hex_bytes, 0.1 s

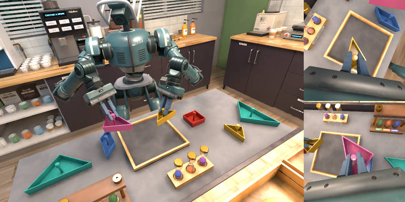R -185 374 491, 41 83 -38, -68 0 -73, 15. L 18 415 558, -35 88 -32, -67 1 74, 14. Base. Camera 561, -4 54 84, 100 8 0

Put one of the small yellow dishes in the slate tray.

800800800800800800FFF800800800800800800FFF7F27E97F3
